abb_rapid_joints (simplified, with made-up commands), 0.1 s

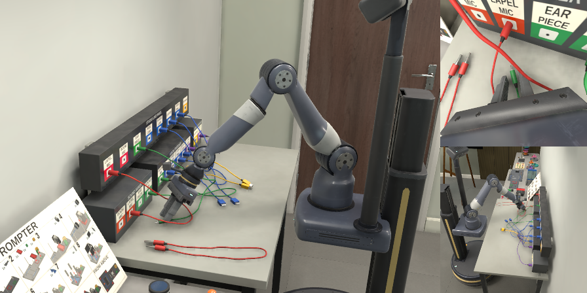R joints -29 45 88 22 14 -29, 563 308 25, 44 36 -82, 63 -78 0, 25. Torso joints 422. Base. Camera 92 1609 758, 21 -92 -34, -97 -24 3
MoveAbsJ [-29.4,44.6,87.6,22.2,14.3,-29.5], v10, fine, tool0;
g_MoveTo 25.2;
Set_torso [421.9];
Set_base [0.0,0.0,0.0];

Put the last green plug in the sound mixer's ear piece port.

MoveAbsJ [-29.2,46.0,87.2,27.2,13.5,-34.9], v200, fine, tool0;
Set_base [-0.1,0.0,0.0];
